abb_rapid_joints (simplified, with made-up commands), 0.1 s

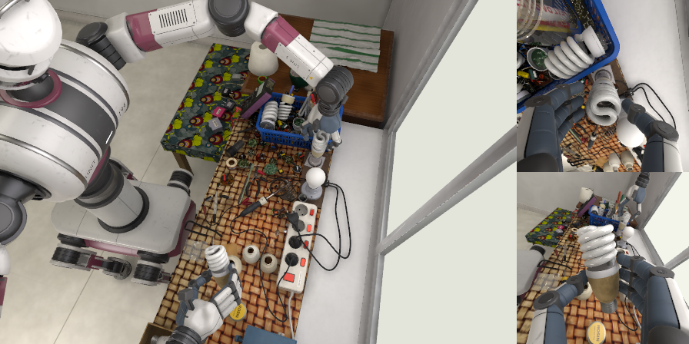R joints 62 76 121 110 -39 -49 -9, 525 -219 212, 17 90 -41, 94 -2 34, 39, tips 0 -28 145, 23 29 147, 0 29 146, -23 26 146. L joints 118 24 52 60 118 70 -9, 717 249 149, 0 0 -100, 82 -57 0, 56, tips 0 38 145, 23 -36 146, 0 -36 147, -23 -36 147. Torso joints 138. Camera 653 -330 947, -12 47 -88, 98 20 -2
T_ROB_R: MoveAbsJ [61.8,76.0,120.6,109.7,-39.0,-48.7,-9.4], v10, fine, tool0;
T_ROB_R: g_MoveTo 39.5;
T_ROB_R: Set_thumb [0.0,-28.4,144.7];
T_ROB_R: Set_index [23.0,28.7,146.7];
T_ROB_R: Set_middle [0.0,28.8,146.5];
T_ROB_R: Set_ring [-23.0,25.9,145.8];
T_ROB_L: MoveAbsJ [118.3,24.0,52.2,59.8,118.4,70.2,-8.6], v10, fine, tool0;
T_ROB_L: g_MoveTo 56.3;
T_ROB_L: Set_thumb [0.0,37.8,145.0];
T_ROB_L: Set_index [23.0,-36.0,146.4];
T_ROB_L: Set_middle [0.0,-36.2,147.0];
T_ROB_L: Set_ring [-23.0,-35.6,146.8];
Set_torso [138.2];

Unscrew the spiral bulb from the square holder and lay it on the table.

T_ROB_R: g_MoveTo 24.7;
T_ROB_R: Set_thumb [0.0,-19.2,142.3];
T_ROB_R: Set_index [23.0,22.6,145.5];
T_ROB_R: Set_middle [0.0,22.6,145.5];
T_ROB_R: Set_ring [-23.0,23.0,145.1];
T_ROB_L: MoveAbsJ [117.1,24.9,55.3,59.8,115.6,71.5,-33.9], v150, fine, tool0;
T_ROB_L: g_MoveTo 56.1;
T_ROB_L: Set_thumb [0.0,38.3,145.0];
T_ROB_L: Set_index [23.0,-36.1,146.3];
T_ROB_L: Set_middle [0.0,-36.7,147.0];
T_ROB_L: Set_ring [-23.0,-35.1,146.6];
